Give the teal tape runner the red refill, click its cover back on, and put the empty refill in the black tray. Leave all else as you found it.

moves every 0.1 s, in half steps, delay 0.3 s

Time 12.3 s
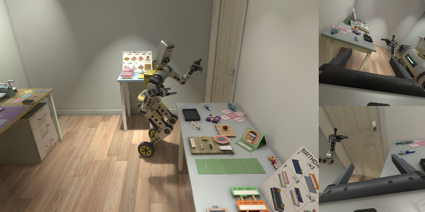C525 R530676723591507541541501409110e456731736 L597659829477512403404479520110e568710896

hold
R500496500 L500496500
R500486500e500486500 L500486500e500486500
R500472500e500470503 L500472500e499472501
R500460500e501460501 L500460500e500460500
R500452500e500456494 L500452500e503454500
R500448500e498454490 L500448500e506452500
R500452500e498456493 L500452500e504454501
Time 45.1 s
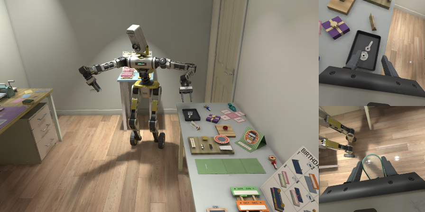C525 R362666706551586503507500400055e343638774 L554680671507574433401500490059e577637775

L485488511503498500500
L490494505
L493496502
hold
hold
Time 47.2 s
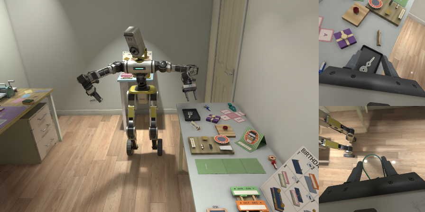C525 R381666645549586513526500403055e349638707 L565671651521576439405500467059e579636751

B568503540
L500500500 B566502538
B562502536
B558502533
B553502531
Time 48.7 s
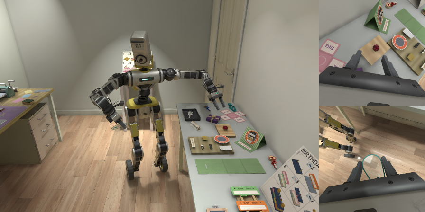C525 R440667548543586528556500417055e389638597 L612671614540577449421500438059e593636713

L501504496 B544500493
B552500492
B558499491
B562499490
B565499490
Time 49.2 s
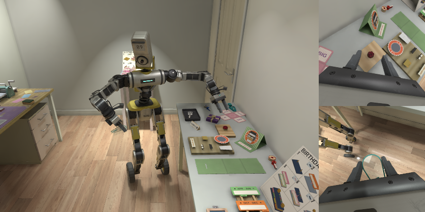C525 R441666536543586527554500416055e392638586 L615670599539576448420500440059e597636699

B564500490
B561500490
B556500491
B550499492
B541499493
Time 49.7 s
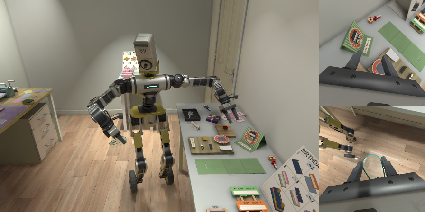C525 R445666504544586526551500414055e398638556 L621671560537577447418500443059e607636661

B531500495
B520500497
hold
hold
hold
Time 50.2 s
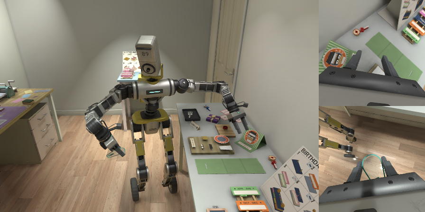C525 R447667480545586525549500413055e401638533 L624671531536577446416500445059e614637632

hold
hold
hold
R500500500
hold
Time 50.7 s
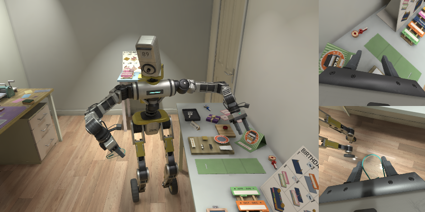C525 R447666479545586524548500412055e401638532 L625670530535576446416500445059e614636631

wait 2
L508504497
L519508493
L539516486501500501500
L555522480503500503500
L571528472503498503500
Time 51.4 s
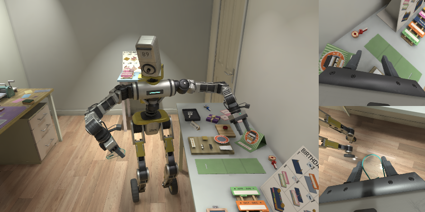C525 R447666479545586525548500412055e402638532 L626671529535576446416500445059e614637630

L582532468
L589534466503498500500
L590534468504498501500
L589534466503498503500
L584536468503498503500
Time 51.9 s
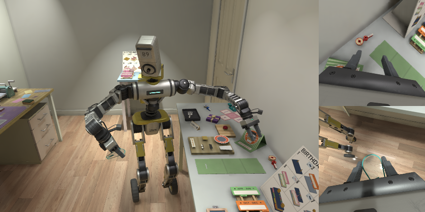C525 R447666479545586525548500412055e402638532 L644678522534578448417500444059e613643623

L568544475
L548550481501500499500
L526546491
L508536497
L503522500
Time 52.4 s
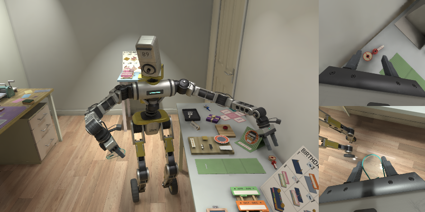C525 R447666479545586525548500412055e402638532 L665690514533581451417499444059e608649603

L500512500
L500508500
L500504500
hold
L500500500
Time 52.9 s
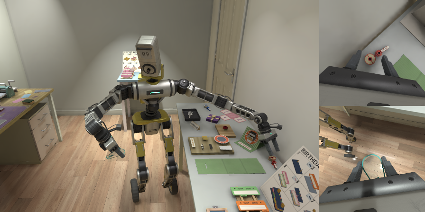C525 R447666479545586525548500412055e402638532 L667697513533581451417500444059e606651598

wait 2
L500512500
L499524499
L499534499
L500534500
L501528501
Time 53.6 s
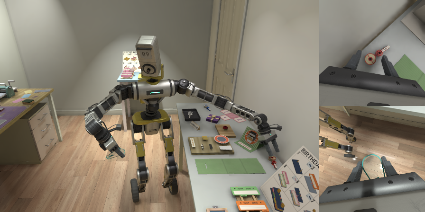C525 R447666479545586525548500412055e402638532 L667699513533581451417500443059e606652598

L500518500
L500510500
hold
hold
L500500500501500501475
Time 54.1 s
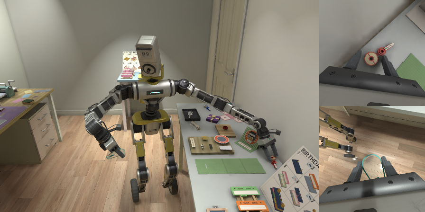C525 R447666479545586525548500412055e402638532 L667706513533581451417500444059e604654596

hold
hold
hold
hold
hold
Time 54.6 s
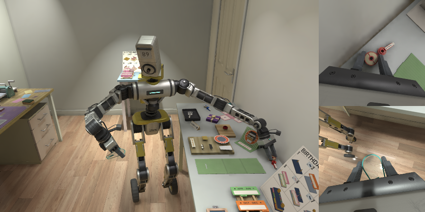C525 R447666479545586525548500412055e402638532 L667706513533581452417500444037e604654596

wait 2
L500498500
L500488500
L500474500
L500450503
L498428509500502500500
L491420532497508500500
L481424558499512501500
L475436579500516500500
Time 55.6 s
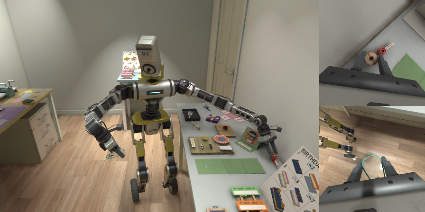C525 R447666479545586525548500412055e402638532 L667698514533581452417500444037e605652597

L470448588500520500500
L467454594500522503500
L467454594500522503500
L468456587500520500500
L471460578501518501500
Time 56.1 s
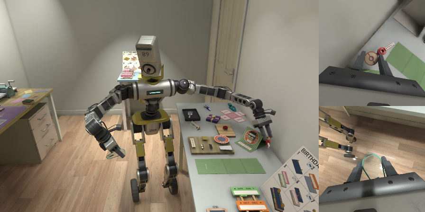C525 R447666479545586525548500413055e402638532 L661680532527581447411500455037e613643622

L478468564500514503500
L486478546499510501500
L492488527500506500500
L497492516
L498496509500502500500
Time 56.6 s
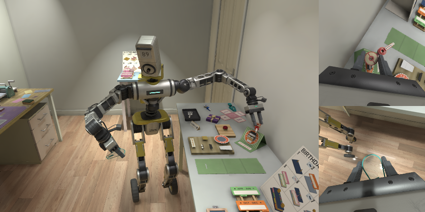C525 R447666479545586525548500412055e402638532 L654670553517581444405500470037e610617645

L499498504500502500500
hold
hold
hold
B500500503
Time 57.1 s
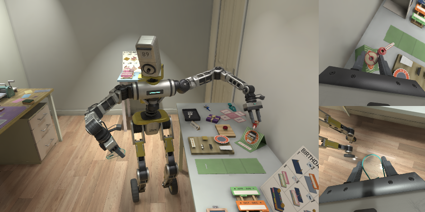C525 R447666479545586525548500412055e402638532 L653668556516581444404500473037e608613649

B500500511
B500500524
R503500500 L501500501 B500500536
L502500504 B500500547
B500500556
B500500564
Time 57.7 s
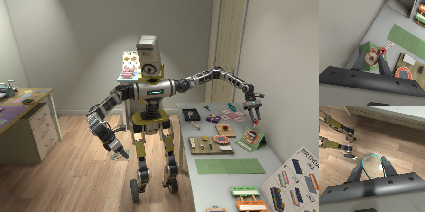C525 R455666477544586527553500415055e405638529 L656668565519581445405500468037e607613653

R503500500 L501500501 B500500570
B500500574
B500500576
B500500575
B500500572
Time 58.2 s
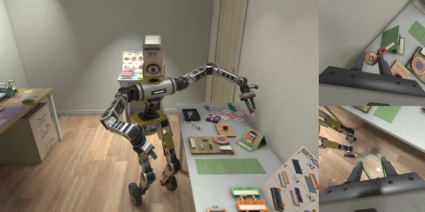C525 R490667475536586536571500430055e428638514 L665668608531581450416500446037e598613680

B500500567
B500500561
B500500553
L499500499 B500500542
R497500500 L500500497 B500500531
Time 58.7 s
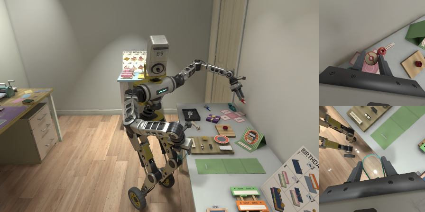C525 R531667482525586545588500452055e461638503 L663668658543581461433500426037e578613710

B500500519
R497500497
L500500497
hold
hold
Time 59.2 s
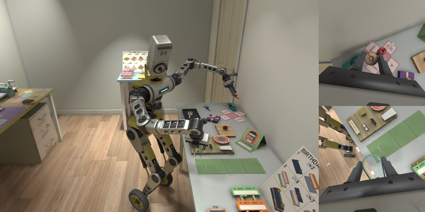C525 R548666490519586547593500463055e479638501 L657668680548581466443500418037e564613723

hold
L502508507
L506518514500502500500
L511536526500506500500
L515554537500508500500
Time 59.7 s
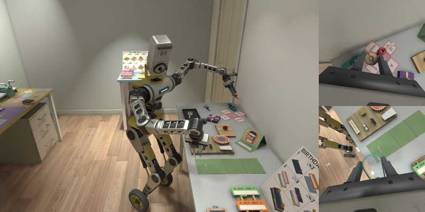C525 R548667489519586547593500463055e478638501 L658668680548581466443500418037e564613723

L519570548500510500500
L520576553501510499500
L515580543501508499500
L512576529
L506560514500502500500
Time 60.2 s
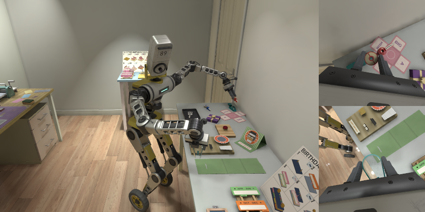C525 R548667489519586547593500463055e479638501 L662682689545581463437500422037e567619722

L502544504
L499528501
L499516501
L500508500
hold
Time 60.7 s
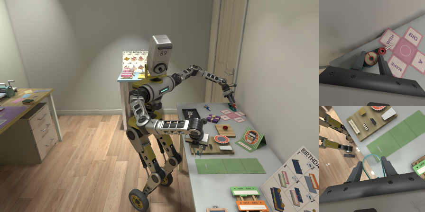C525 R548667489519586547593500463055e479638501 L664699695544581462435500424037e572627720

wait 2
L499502501
L497506503
L499508504
L500508503501502499500
L500510500
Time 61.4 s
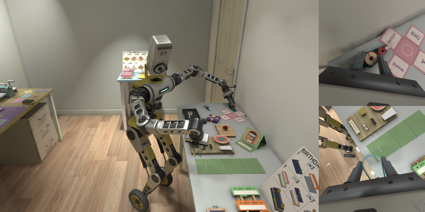C525 R548667489519586547593500463055e479638501 L664701695544581462435500424037e573628719

L500512500500500500500
L500512500
L501510499
L500510497
L499510499
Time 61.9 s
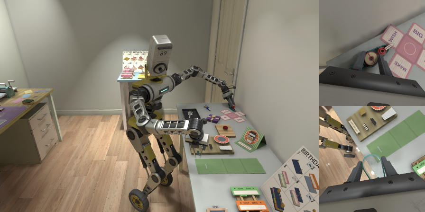C525 R548667489519586547593500463055e479638501 L663703695545581462434500425037e573629719

L500510500
hold
L500500500
hold
hold
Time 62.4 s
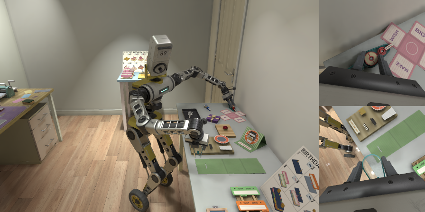C525 R547666489519586547593500463055e479638501 L663705695545581462435500424037e574630718

hold
hold
hold
L500500500500500500516
hold
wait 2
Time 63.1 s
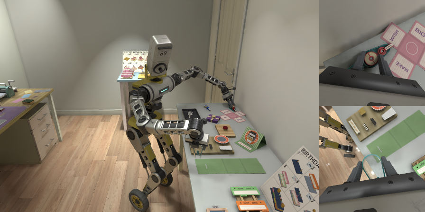C525 R548667489519586547593500463055e479638501 L663705695544581462434500424037e574630719

hold
R498500496500504500500 L500492500
R495502490500508500500 L500480500
R489502482500514500500 L500464500
R483504474500520500500 L500452500
R478506467500526500500 L500456500
R477506463500532500500 L500466500
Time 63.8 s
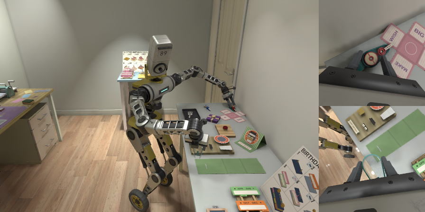C525 R547667488520586547592500460055e478638501 L663703695545581462434500424053e573629719

R481504464500530500500 L500478500
R483504468500524500500 L500486500
R486504477500518500500 L500494500
R492502485500512500500 L500496500
R495502493500508500500
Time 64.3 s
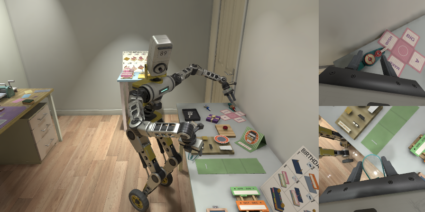C525 R542668480531586540579500439055e469639499 L663693695545581462435500424053e571625721

R497502495
R498500496500502500500
hold
R500500500
hold
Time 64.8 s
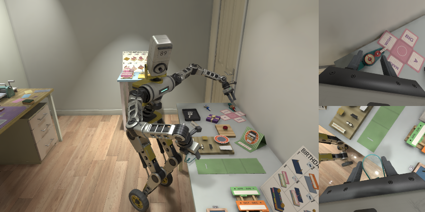C525 R539669476536586537572500431055e465640499 L663692695544581462434500424053e571624721

hold
B500500501
B500500505
B500500511
B500500518
B500500524
R501500501 L500500503 B500500530
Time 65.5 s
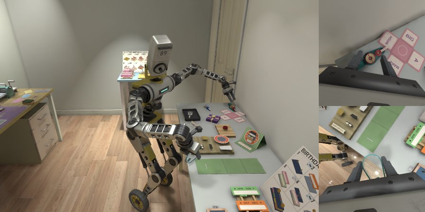C525 R541669476535586537572500431055e466640499 L663692697545581462435500424053e570624721

B500500535
B500500540
B500500545
B500500550
R501500501 L499500501 B500500555
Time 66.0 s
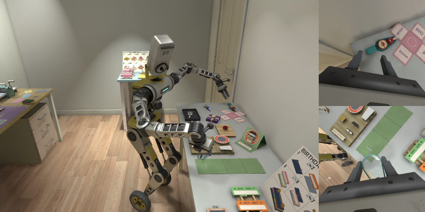C525 R557669483531586541580500439055e479640498 L654692716549581467444500417053e560624729

B500500560
B500500564
B500500568
B500500571
L499500501 B500500574
